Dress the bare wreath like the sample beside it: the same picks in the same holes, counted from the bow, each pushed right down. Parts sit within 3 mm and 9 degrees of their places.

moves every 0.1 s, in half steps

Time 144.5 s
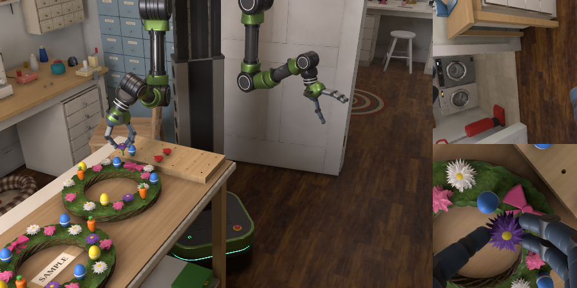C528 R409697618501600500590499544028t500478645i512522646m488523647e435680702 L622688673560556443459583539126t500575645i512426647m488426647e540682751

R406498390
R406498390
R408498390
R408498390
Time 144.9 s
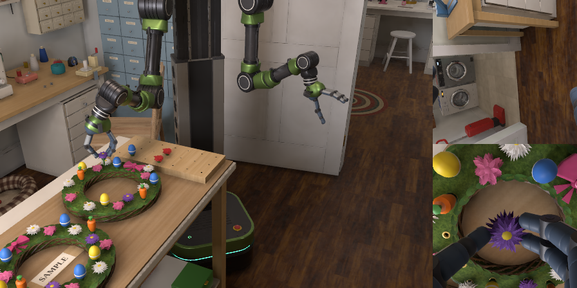C528 R394697601501600501590499544028t500478645i512522646m488523647e429676686 L622688673560556443459583539126t500575645i512426647m488426647e540682751

R408498392
R412498396
R424504409
R435512423498500502500
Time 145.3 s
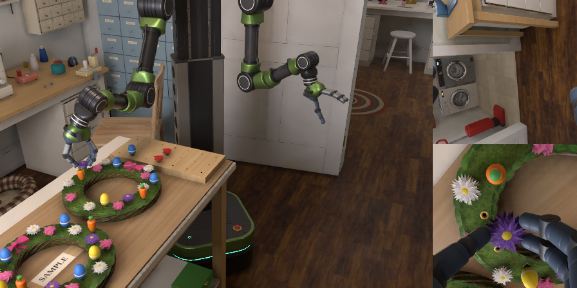C528 R379698583501600501590499544028t500478645i512522646m488523647e421668671 L621688673560556443459583539126t500575645i512426647m488426647e540682751

R454528444
R467540463
R483534479
hold
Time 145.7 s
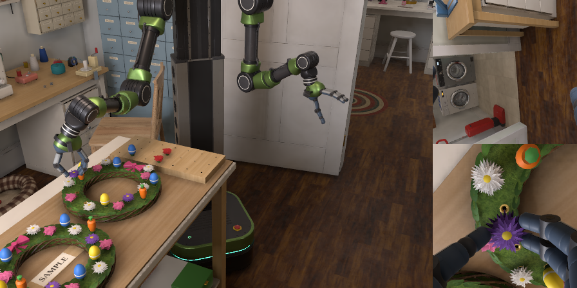C528 R374703577500600500590500544028t500478645i512522646m488523647e418663665 L621688673560556443459583539126t500575645i512426647m488426647e540682752

R498508498
hold
hold
hold
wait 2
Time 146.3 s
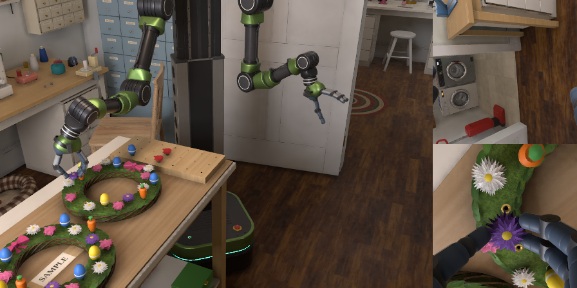C528 R373704577500600500590500544028t500478645i512522646m488523647e418663665 L621688673560556443459583539126t500575645i512426647m488426647e540682752

R502496502
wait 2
R502522502500498500500
R504548502
R504566504
R502566502
